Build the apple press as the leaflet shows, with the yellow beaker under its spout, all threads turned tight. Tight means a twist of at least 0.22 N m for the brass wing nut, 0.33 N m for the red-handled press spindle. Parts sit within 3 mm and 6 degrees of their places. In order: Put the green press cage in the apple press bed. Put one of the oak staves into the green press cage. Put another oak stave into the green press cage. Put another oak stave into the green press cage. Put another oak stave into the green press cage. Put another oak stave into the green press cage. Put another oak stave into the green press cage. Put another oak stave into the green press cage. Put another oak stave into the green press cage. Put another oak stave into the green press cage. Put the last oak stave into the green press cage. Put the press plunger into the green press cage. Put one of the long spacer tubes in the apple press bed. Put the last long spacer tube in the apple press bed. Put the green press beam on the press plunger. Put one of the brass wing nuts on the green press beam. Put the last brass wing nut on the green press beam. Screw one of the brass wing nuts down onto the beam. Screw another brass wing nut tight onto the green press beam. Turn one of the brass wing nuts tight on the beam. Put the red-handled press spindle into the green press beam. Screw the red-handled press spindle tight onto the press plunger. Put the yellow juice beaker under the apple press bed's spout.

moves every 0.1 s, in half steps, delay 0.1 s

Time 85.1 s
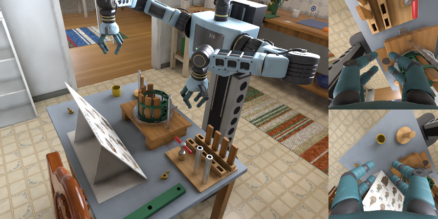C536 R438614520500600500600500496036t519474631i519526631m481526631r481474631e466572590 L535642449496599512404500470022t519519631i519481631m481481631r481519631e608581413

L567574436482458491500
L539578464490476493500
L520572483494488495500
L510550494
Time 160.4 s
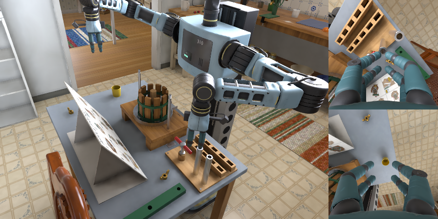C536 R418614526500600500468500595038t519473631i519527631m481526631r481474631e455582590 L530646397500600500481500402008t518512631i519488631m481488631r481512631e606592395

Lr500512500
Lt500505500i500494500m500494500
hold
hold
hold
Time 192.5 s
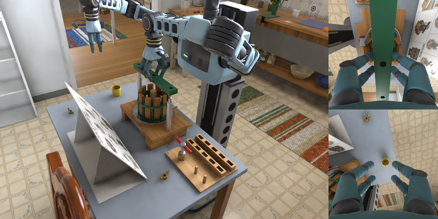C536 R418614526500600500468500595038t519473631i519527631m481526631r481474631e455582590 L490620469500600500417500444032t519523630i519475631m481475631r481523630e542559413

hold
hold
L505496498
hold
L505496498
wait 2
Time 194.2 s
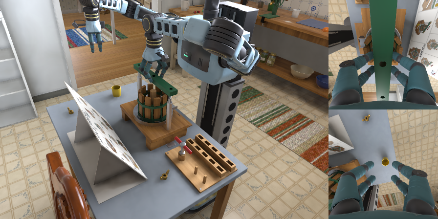C536 R418615526500600500468500595038t519473631i519527631m481526631r481474631e455582590 L490621469500600500417500444032t519523630i519475631m481475631r481523630e542559412

L503514499
L503516499
L504518500
L504518500
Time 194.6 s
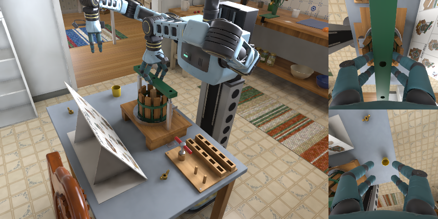C536 R418615526500600500468500595038t519473631i519527631m481526631r481474631e455582590 L490624469500600500417500444032t519523630i519475631m481475631r481523630e541560412

L504516500
L503510499
hold
hold
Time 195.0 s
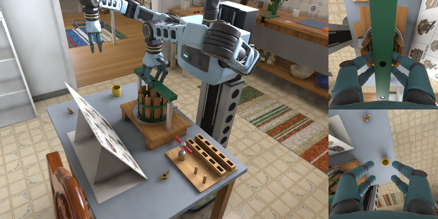C536 R418615526500600500468500595038t519473631i519527631m481526631r481474631e455582590 L490627469500600500417500444032t519523630i519475631m481475631r481523630e541561412

hold
hold
L504504500
L504512500
L504516500
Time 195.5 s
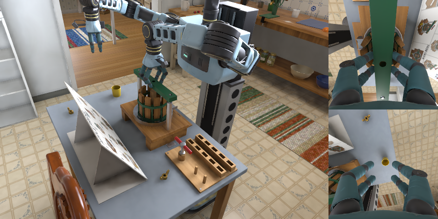C536 R418615527500600500468500595038t519473631i519527631m481526631r481474631e455582590 L490628469500600500417500444032t519523630i519475631m481475631r481523630e541561412

L503516499
L503514499
L503510499
hold
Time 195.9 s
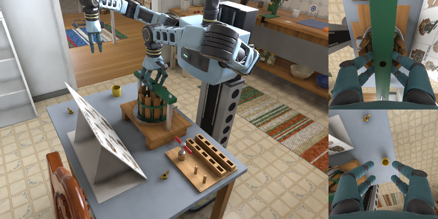C536 R418615526500600500468500595038t519473631i519527631m481526631r481474631e455582590 L490631469500600500417500444032t519523630i519475631m481475631r481523630e540562412

hold
hold
Rt500506500i500495500m500494500r500505500 L503500499t500490497i500518494m500519493r500483494
Lt500499500i500499500m500501500r500501500
Rt500506500i500494500r500505500 Lt500502500i500498500m500498500r500502500
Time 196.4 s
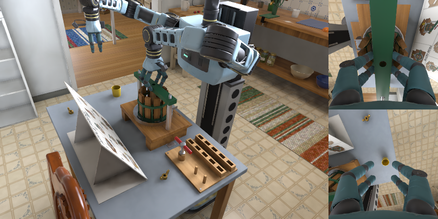C536 R418614526500600500468500595036t519474632i519526631m481526631r481474631e455582590 L490631469500600500417500444032t519523630i519475631m481475631r481523630e540563412

Rt500504499i500495499m500495499r500505499 Lt500504500i500496500m500496500r500504500
Rt500507498i500489497m500489497r500511497 Lt500508500i500492500m500492500r500508500
Rt500501500i500499500m500499500r500501500 Lt500509500i500491500m500491500r500509500
Li500495500m500494500r500507500
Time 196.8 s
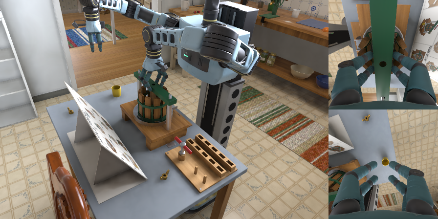C536 R418615526500600500468500595022t519481631i519519631m481518631r481481630e455582590 L490632469500600500417500444041t519528630i519471631m481471631r481528631e540563412

Rt500497501m500505501 Lt500503500m500498500r500503500
hold
hold
R496510491500508500500 L504486500
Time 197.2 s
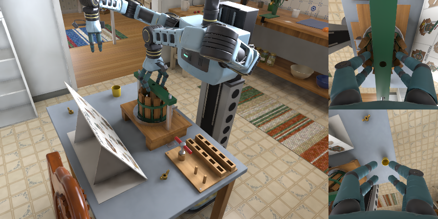C536 R418614526500600500468500595023t519480631i519519631m481520631r481480631e455582590 L490632469500600500417500444052t519534630i519466631m481466631r481534631e539563412

R483534477498520499500 L504462500
R463564458494536499500 L501446476500510500500
R446590443491550500500 L496446435500530500500
R437608431488560501500 L496460387500552500500
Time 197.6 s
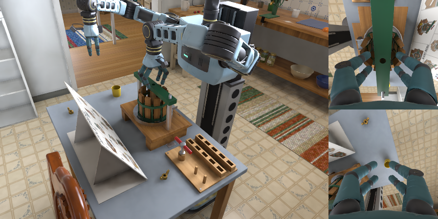C536 R414620523501600498478502598023t519480631i519520631m481520631r481480631e453582588 L490626468500600500416500446052t519534630i519466631m481466631r481534631e541562412

R432618424488566501500 L497476350500568500500
R428622422487570502500 L503492330500578500500e582544430
R428624422489572503500 L511508323498582499500e585546436
R428624422488572505500 L520536332498580499500
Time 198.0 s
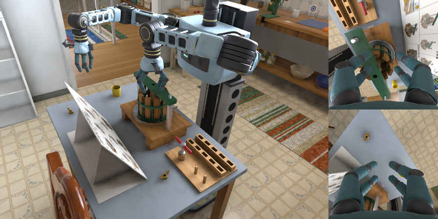C536 R404638511500600493513507599023t519480631i519520631m481520631r481480631e449586579 L489623446500600501403500478052t519534630i519466631m481466631r481534631e551566402

R430624423489570508500 L527574349498572499500
R430622423489570508500 L530608365497566501500
R432618426489566508500 L535630376497560501500
R439604434491560509500 L539638383497558501500
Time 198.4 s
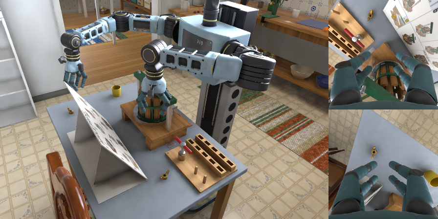C536 R392657499495599489547512587024t519480631i519520631m481520631r481480631e445592566 L493633423500600501401500516052t519534630i519466631m481466631r481534631e563575394

R453584448492548507500 L541642386497558501500
R469556464495534506500 L545640388497558501500e549556485
R483532480 L548636392497556501500
L546622404497550501500
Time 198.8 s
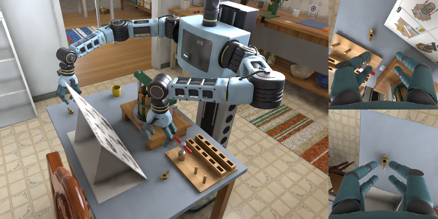C536 R385669492490599488566516574024t519480631i519520631m481520631r481480631e444600552 L498652407500600501409500541052t519534630i519466631m481466631r481534631e572586390

L541598422497540501500
L529568445497528501500
L518540471
hold
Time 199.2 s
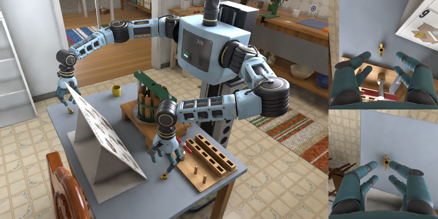C536 R384671490488599488569517571024t519480631i519520631m481520631r481480631e445601550 L505669393500600500422500562052t519534630i519466631m481466631r481534631e578591389

L504506497
hold
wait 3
L499498502
L498498504
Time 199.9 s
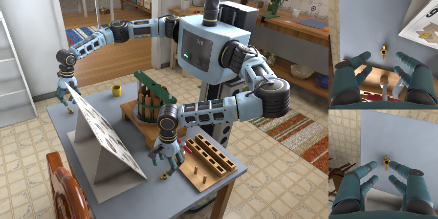C536 R384671490488599488568517571024t519480631i519520631m481520631r481480631e445601550 L505671392500600500423500564052t519534630i519466631m481466631r481534631e578592389

hold
hold
hold
hold
R504518502 L502520501t500488500i500512500m500512500r500488500
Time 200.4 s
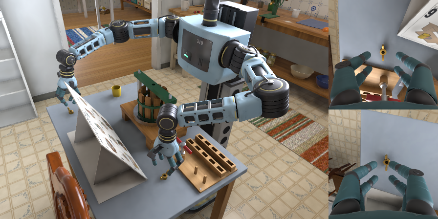C536 R384671490488599488568517571024t519480631i519520631m481520631r481480631e445601550 L505671393500600500423500564052t519534630i519466631m481466631r481534631e578592389

R504538502 L500540500
R504556500499498502500 L500556500t500489500i500512500m500512500r500488500
R503560499 L498558499t500498500i500505499m500505499r500495499
R502552501 L500552500t500489497i500518494m500518494r500482494
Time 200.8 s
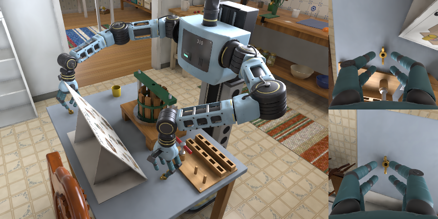C536 R384677490488598487568517571024t519480631i519520631m481520631r481480631e445603549 L504677392500600500423500564029t519523630i519477631m481477631r481523631e577594389

R504540502 L500540500t500498500i500505499m500505499r500495499
R504524502 L502526501t500490497i500516495m500516495r500485495
Lt500500501i500499502m500499502r500501502
Lt500503502i500493503m500493503r500507503
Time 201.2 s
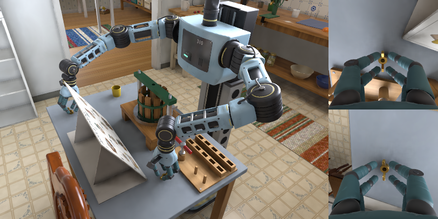C536 R384683490488598487568518571024t519480631i519520631m481520631r481480631e446606547 L504683392500600500423500564011t519516629i519489628m481489628r481511627e574596389

hold
Li500493502
Lt500501500
Rt500505500i500495500m500495500r500505500 Lt500495500i500505500m500505500r500496500
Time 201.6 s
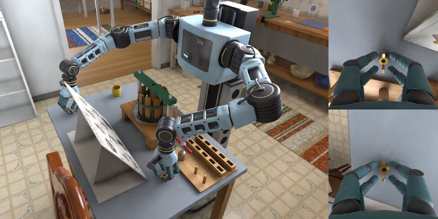C536 R384683490488598487568518571024t519480631i519520631m481520631r481480631e446607547 L504683392500600500423500564023t519520631i519481631m481481631r481519631e574597389

Li500505500
Rt500505500i500495500 Lt500495500
Rt500506500i500495500m500495500r500505500 Lt500495500i500505500m500505500r500495500
Rt500505500i500495500m500495500r500505500 Lt500495500i500505500m500505500r500496500
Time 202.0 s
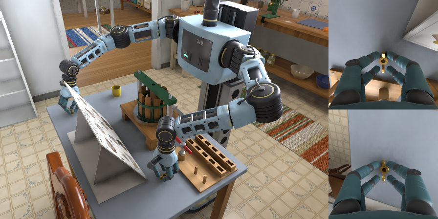C536 R384683490488598487568518571014t519485631i519515631m481516631r481485631e446607547 L504683392500600500423500564014t519515631i519485631m481485631r481515631e574597389

Rt500506500i500495500m500495500r500505500 Lt500495500i500505500m500505500r500496500
Rt500506500i500495500m500495500r500505500 Lt500495500i500505500m500505500r500496500
Rt500506500i500495500m500495500r500505500 Lt500495500i500505500m500505500r500496500
Rt500500499i500499500m500495500r500505500 Lt500499500i500501500m500505500r500496500
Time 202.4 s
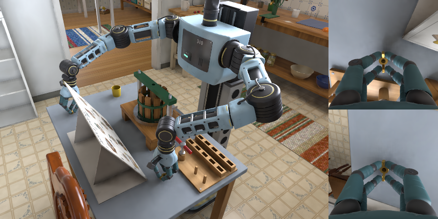C536 R384683490488598487568518571004t519491632i519511632m481511631r481490631e446607547 L504683392500600500423500564004t519510631i519490631m481490631r481511631e574597389

Rt500506497i500491496m500493497r500507497 Lt500495497i500508496m500508496r500493497
Rt500516492i500476487m500478488r500522488 Lt500485491i500523487m500522487r500478488
Rt500525485i500465476m500467476r500533476 Lt500476485i500534476m500533476r500467477
Rt500526483i500463472m500464473r500536473 Lt500475484i500536473m500535473r500464473
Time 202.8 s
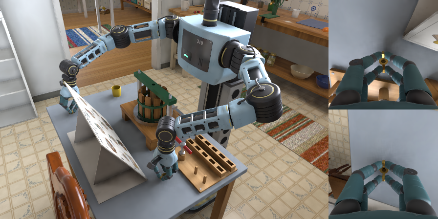C536 R384683490488598487568518571000t519493631i519509631m481509631r481492631e446607547 L504683392500600500423500564000t519508630i519491631m481493631r481509631e574597389

R502486501t500525484r500535474 L501486503t500476485r500465474
R508470502500498500500r500534474 L502468505
R539438503501490498500t500524485 L504428522
R577412504504480497500e490438571 L506388544e525460500
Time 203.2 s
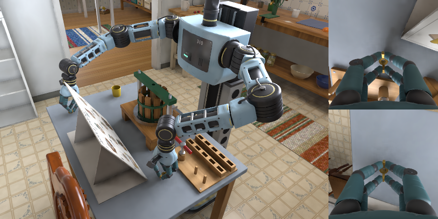C536 R385681490488598487567518572000t519494630i519509631m481508631r481493630e446606548 L504681392500600500423500564000t519507630i519492630m481493630r481509630e575596389

R611392508505470496500 L508358567e520450501
R630386510505466494500 L510344584500502500500e519448503
R639384510506464492500 L512342594e509450505
R642386509508462493500 L512344599e499448506
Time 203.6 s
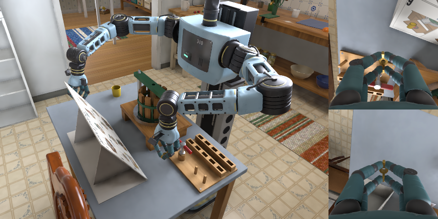C536 R400665491491599488557516581000t519494630i519509631m481508631r481493630e444596560 L505660402499600500423500564000t519507630i519492630m481493630r481509630e579590389

R643386507508462493500 L511342600501502498500e486446509
R645386508509462496500 L511342600e478440511
R645386508509462496500 L512344603501502498500e471434516
R645384508509462496500 L511350608
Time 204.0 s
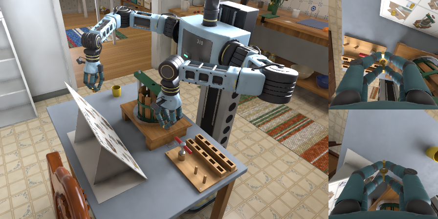C536 R422648492495599490540511591000t519494630i519509631m481508631r481493630e446588570 L506637417499600499424500564000t519507630i519492630m481493630r481509630e579582390

R645384508509460496500 L513374622501502498500
R643384507509460496500 L513406631
R643386507509460496500 L513456613501502498500
R645390508509462496500 L511494583
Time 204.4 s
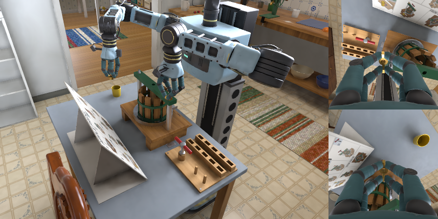C536 R443631493497600493521507598000t519494630i519509631m481508631r481493630e448581573 L507618435499600499424500565000t519507630i519492630m481493630r481509630e573572394

R649408508511460497500 L507512547
R648434505511460497500e506452463 Lt500477486
R622472505508468497500
R586502504506478497500
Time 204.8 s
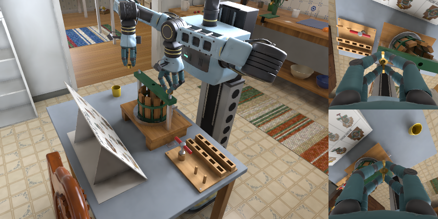C536 R465617494499600498501502600000t519494630i519509631m481508631r481493630e449574570 L508619443500600500424500565000t519507630i519492630m481493630r481509630e567569395

R549514505504488497500
R523512503
Rt500523486i500463472m500465473
hold
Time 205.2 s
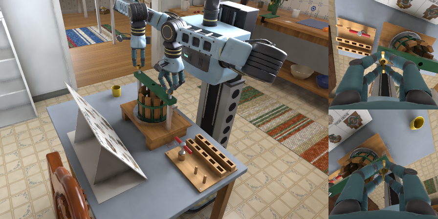C536 R473619495500600500494500600000t519494630i519509631m481508631r481493630e449572567 L508619443500600500424500566000t519507630i519492630m481493630r481509630e567569395

hold
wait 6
R502502501 L502504501
R502506501 L502508501
R502510501 L502512501
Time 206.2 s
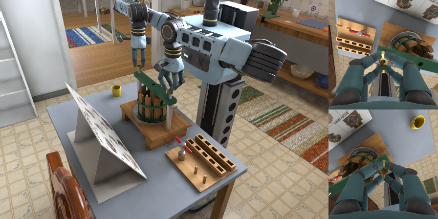C536 R473619495500600500493500600000t519494630i519509631m481508631r481493630e449572567 L508619443500600500424500566000t519507630i519492630m481493630r481509630e567569395

R502514501 L502514501
R502516501 L502516501t499478487i500536473m500535473
R502516501 L502516501
R502516501 L502516501
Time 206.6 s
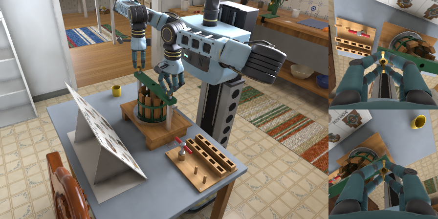C536 R473621495500600500493500600000t519494630i519509631m481508631r481493630e449573567 L508621443500600500424500566000t519507630i519492630m481493630r481509630e567570395

R502514501 L502514501
R502510501
hold
hold
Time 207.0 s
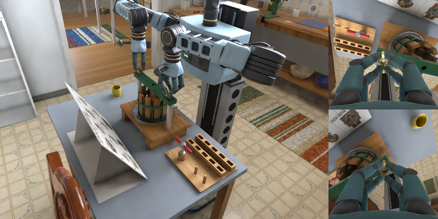C536 R473623495500600500493500600000t519494630i519509631m481508631r481493630e448574567 L508623443500600500424500565000t518507630i519492630m481493630r481509630e567570395

hold
Rt500512494i500479488m500480488r500519489 L504504502t500488494i500520489m500520489r500480489
Rt500499500i500499500m500499500r500499500 Lt500501500i500499500m500500501r500501500
Rt500498500i500502500m500502500r500498500 Lt500502500i500498500m500498500r500502500
Rt500496500i500504500m500504500r500496500 Lt500504500i500496500m500496500r500504500
Rt500489500i500510499m500510499r500490500 Lt500510500i500490500m500488499r500510500
Rt500475500i500524499m500524499r500475500 Lt500525500i500476500m500473499r500525500
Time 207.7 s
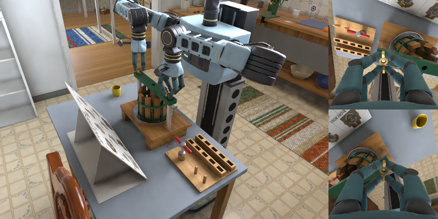C536 R473623495500600500493500600005t519491630i519512631m481511631r481490630e448574567 L508624443500600500424500565005t519510630i519489631m481491631r481512630e567571395

Ri500521500m500522500r500478501 Lt500521500i500479500m500477500r500520500
Rt500485500i500514500m500515500 Lt500514500i500485500m500485500r500514500
Ri500505500m500505500 Li500494500
Ri500501500
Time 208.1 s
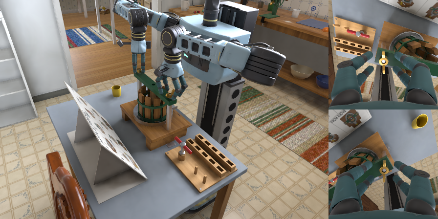C536 R473624494500600500493500600048t519468631i519532631m481532631r481469631e448574567 L508624443500600500424500565047t519532630i519469631m481468631r481532631e567571395

Rr500499500
hold
hold
L501498503
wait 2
R501498503500500491500 L501498503506500497500
R501496507500500478500 L498496504516500486500
R500492509502502465500 L495492504527498478500
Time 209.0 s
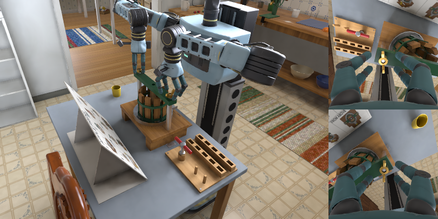C536 R473624495501600500493500600050t519467631i519533631m481533631r481467631e448574567 L508624443500600500424500566050t519533631i519467631m481467631r481533631e567571395

R498492512503502456500 L493490505533496472500
R498490512502502454500 L492490507536496469500
R498492512501502451500 L492490507537496468500e471514503
R500490513501502451500 L492490507537496468500
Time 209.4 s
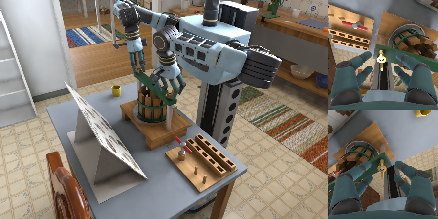C536 R473622496521598501494500600050t519467631i519533631m481533631r481467631e448578570 L507623444513598516423500564050t519533631i519467631m481467631r481533631e564573394

R500492513501504451500 L492490507536496469500
R493492514501502460500 L487492502532496474500
R481496515502502474500 L478494495
R476496528 L464496499
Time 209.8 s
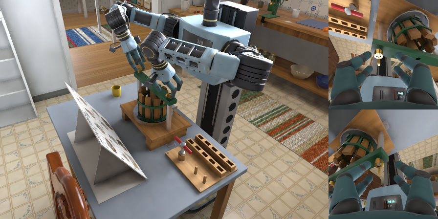C536 R473621498545589501496500600050t519467631i519533631m481533631r481467631e447583573 L506621445528590535422500563050t519533631i519467631m481467631r481533631e560576395

R476498551 L448498513
R494498567 L448500538
R525500574e526504568 L464500565
R554500556500500500500 L498500578
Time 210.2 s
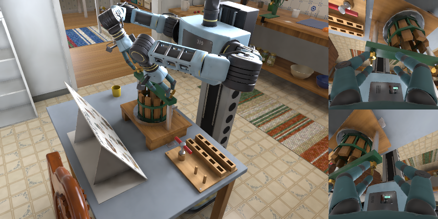C536 R470621503550587502496500600052t519465631i519533631m481533631r481467631e449585578 L499621446531587539422500562053t519533631i519464631m481467631r481533631e553577397

R577500525t500503500 L535500575i500504499
R580500485 L567500549i500505499
R565500448t499503500 L584500512i500504499e558498476
R532500426t499501501 L577500470i500502500e569504471
